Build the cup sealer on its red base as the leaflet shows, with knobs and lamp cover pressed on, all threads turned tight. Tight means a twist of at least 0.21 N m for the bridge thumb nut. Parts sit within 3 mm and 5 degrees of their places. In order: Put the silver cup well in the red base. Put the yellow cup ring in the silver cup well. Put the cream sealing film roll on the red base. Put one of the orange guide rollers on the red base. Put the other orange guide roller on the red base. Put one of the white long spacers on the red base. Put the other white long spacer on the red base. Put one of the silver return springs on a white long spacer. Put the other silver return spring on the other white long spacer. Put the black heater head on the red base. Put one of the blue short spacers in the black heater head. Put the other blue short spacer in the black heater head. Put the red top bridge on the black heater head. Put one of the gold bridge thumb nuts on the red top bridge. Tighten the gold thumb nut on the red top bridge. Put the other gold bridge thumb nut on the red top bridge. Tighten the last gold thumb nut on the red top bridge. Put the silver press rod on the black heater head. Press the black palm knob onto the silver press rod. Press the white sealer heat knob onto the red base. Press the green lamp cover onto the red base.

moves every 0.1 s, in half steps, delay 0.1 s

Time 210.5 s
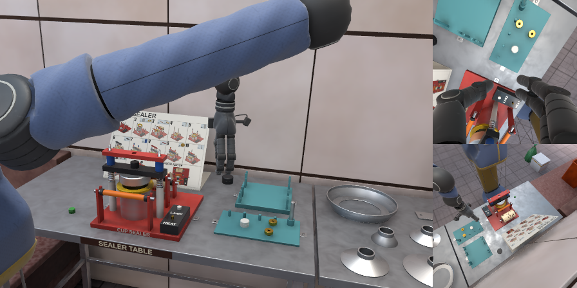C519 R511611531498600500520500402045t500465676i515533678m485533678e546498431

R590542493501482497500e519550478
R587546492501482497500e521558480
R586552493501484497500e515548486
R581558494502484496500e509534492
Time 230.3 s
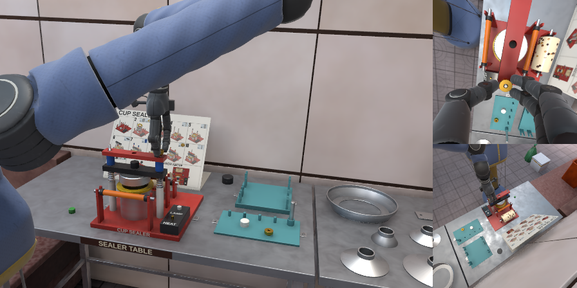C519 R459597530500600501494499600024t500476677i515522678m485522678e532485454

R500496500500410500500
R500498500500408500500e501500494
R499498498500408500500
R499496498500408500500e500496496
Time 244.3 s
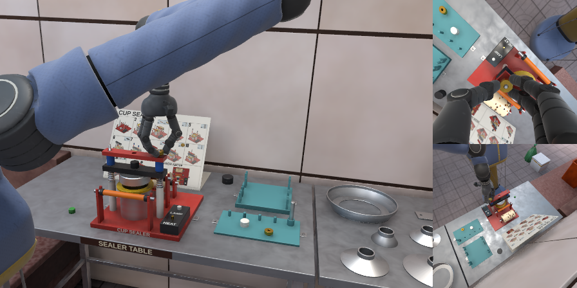C519 R460599530500600500408500462014t500480676i515517678m485517678e532484455

R497496495502594499500e505508497
R497498495500592500500
R497496495500592500500
R497496495500592500500e504510500
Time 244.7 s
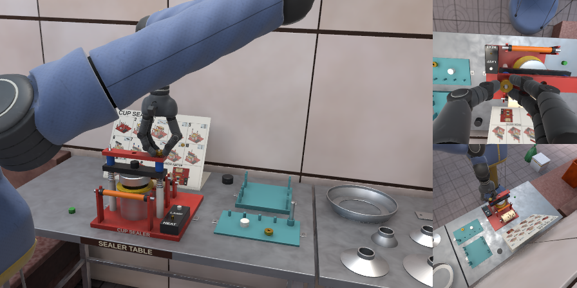C519 R460599530500600501405499532014t500480676i515517678m485517678e533486454

R495496496500592500500
R495496496500592500500e504510500
R495496496500592500500
R495496496500592500500e504510500
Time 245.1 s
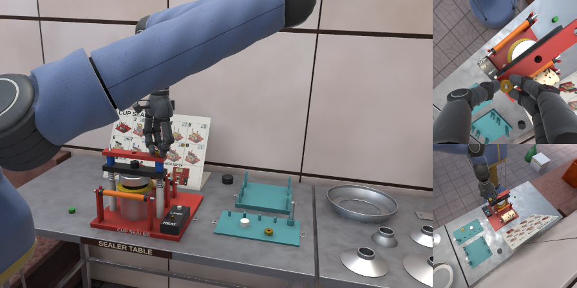C519 R460599530500600501449499586014t500480676i515518678m485517678e534487454

R496498498500592500500
R494496499500592500500e503510501
R496496498500566500500
hold
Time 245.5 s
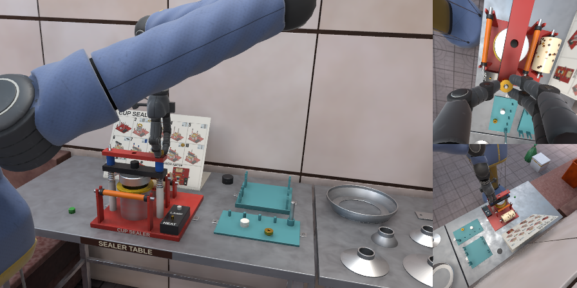C519 R459599529500600501514499599014t500480676i515518678m485517678e534489455

R496496498500504500500
hold
Rt500511496i500492497m500491497
Rt500505499i500496499m500496499
Rt500499500i500501500m500501500
R496494498t500498500i500502500m500502500
R497492499t500497500i500503500m500503500
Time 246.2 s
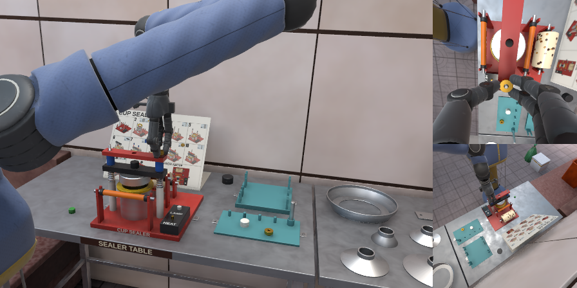C519 R459599529500600501519499598018t500479676i515520678m485519679e534489455

R497490499500472500500t500496500i500503500m500503500
R499492498500432500500t500495500i500505500m500506500e500496496
R501494497500412500500e499494494
R499494498500408500500
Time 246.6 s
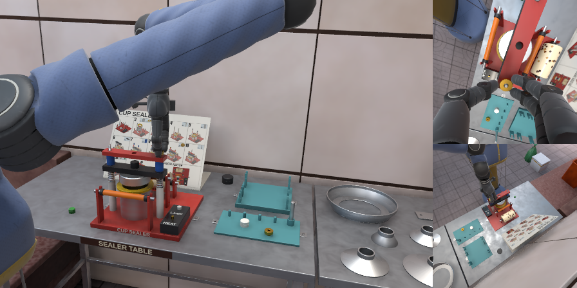C519 R459598529500600501486499599026t500475676i515523678m485523679e534488455

R499496498500408500500e499500498
R500498500500408500500i500501500
R498496501500408500500e501496497
R498496501502408499500
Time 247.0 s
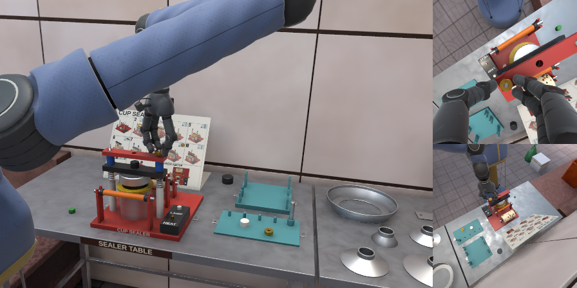C519 R460598530499600500420499559030t500473676i515525678m485526679e533486454

R497496499502408499500e498496497
R499498498499410498500
R498498501499410498500e498496501
R497498502500408500500
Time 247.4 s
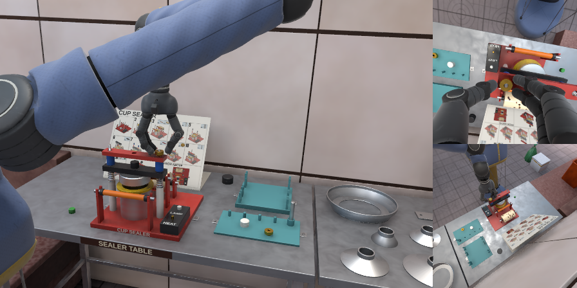C519 R460597530500600500400500502030t500473676i515526678m485526679e533485454

R497496499500408500500e500496496
R497496499500408500500
R496496500500408500500e499496498
R496498500500406500500
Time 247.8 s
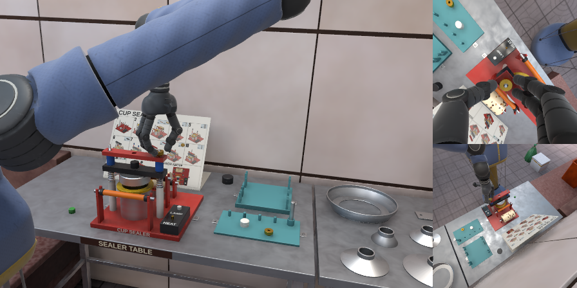C519 R460598530500600500423500436030t500473676i515526678m485526679e532483454

R496498500500404500500e499496498
R497498499500404500500
R496496498500404500500e500494496
R494496499500404500500
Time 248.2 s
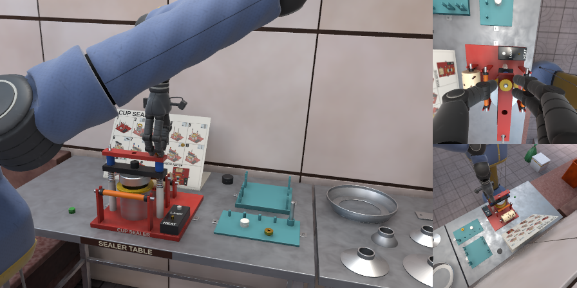C519 R459598531500600500485500401030t500473676i515526678m485526679e531482454

R494496499502406499500e498494497
R496498498500406500500
R496498498500404500500e500496496
R496498498500404500500
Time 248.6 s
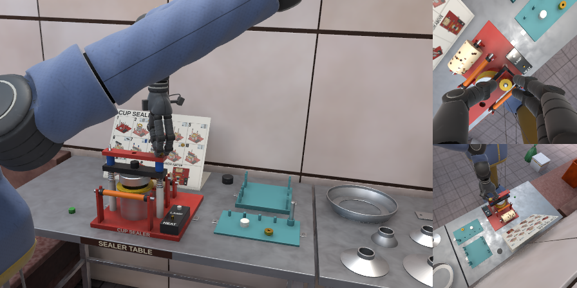C519 R459598530500600500555500417030t500473676i515526678m485526679e530480454

R495496496500404500500e500494496
R495496496500404500500
R498496497500406500500e501496494
R498498497500408500500
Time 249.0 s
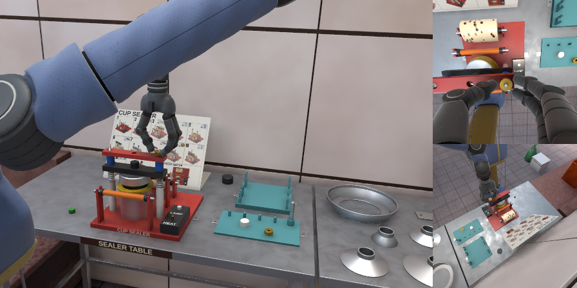C519 R459598530500600500597500476030t500473676i515526678m485526679e528477454

R498498497500408500500e500494493
R498498497500408500500
R498496497500418500500
R498496497500452500500
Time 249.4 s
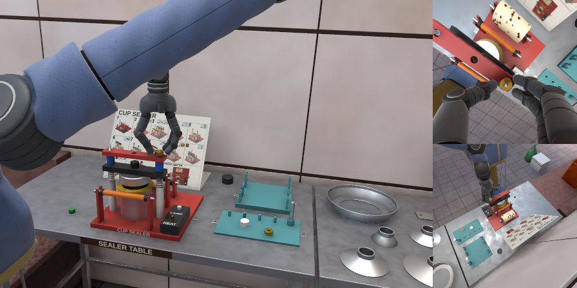C519 R459598530500600501590500544030t500473676i515526678m485526679e528476453

R496498498500484500500
R497498499
hold
R497498499500502500500t500504500i500495500m500494499
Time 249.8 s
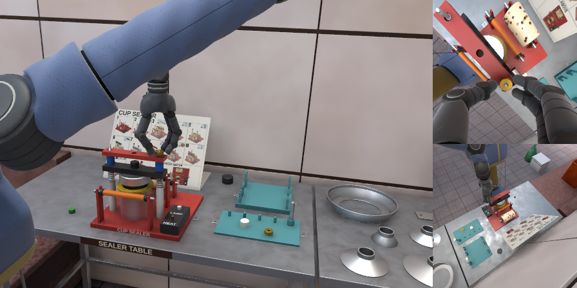C519 R459598530500600501583500556030t500473676i515526678m485526679e528476453

R497502499e500502500
R497506499500502500500t500504500i500495500m500494500e501502502
Rt500504500i500495500m500495500
Rt500504500i500495500m500495500
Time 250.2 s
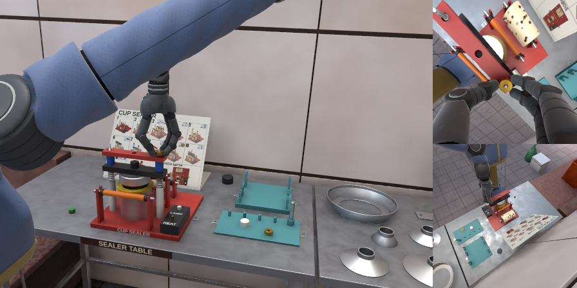C519 R459599530500600500584500555021t500477676i515521678m485520678e527475453

Rt500501500i500495500m500495500
R497496499500510500500i500499500m500499500
R497498499500544500500t500513495i500490496m500490496
R497498499500576500500t500525489i500482492m500481492e507512500
R497498499500590500500t500532484i500476489m500475488
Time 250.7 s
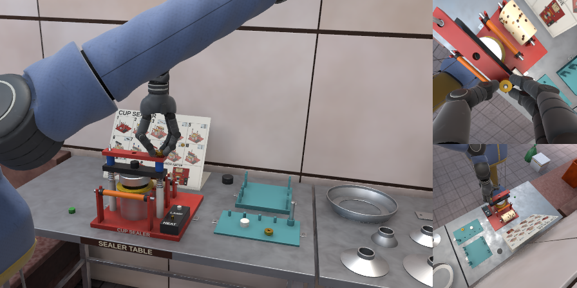C519 R459599530500600500591500542017t500479676i515518678m485518679e528476454

R496496500502592499500
R498496501502594499500i500477490m500476489e507512500
R498496501500594500500
R498496501500592500500e507512500
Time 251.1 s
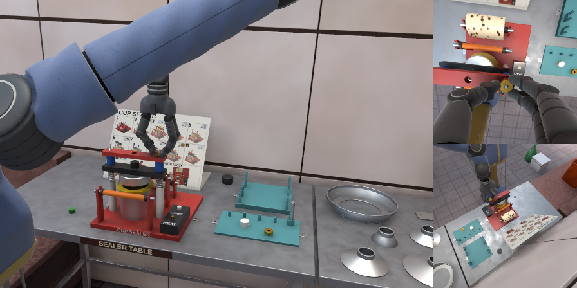C519 R459599530500600501596500473013t500481676i515516677m485516678e529478454

R500496500500592500500
R500496500500592500500e506512499
R500496500500592500500
R500496500502592499500e508512497
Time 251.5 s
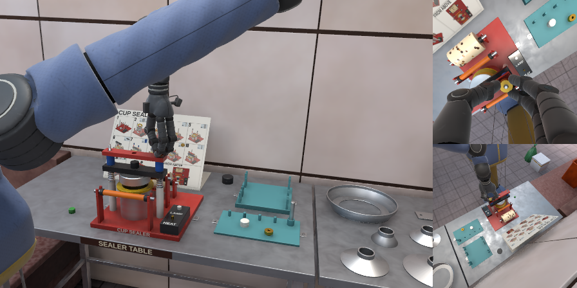C519 R459599531500600500548500412013t500481676i515516678m485517678e530481455

R499496498502592499500
R499496498500592500500e506510499
R499496498500594500500
R499496498500594500500e508512497
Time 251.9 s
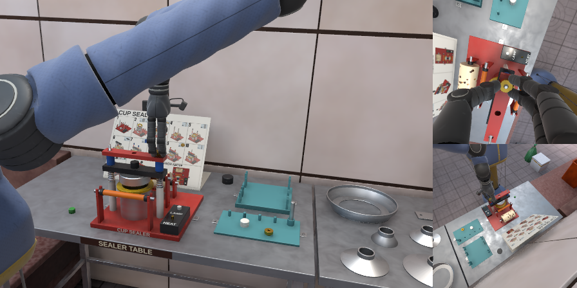C519 R459599531500600501488501401013t500481676i515516678m485517678e531482455

R499496498500592500500
R499496498500592500500e507512496
R499496498502592499500
R498496497502592499500e507510496
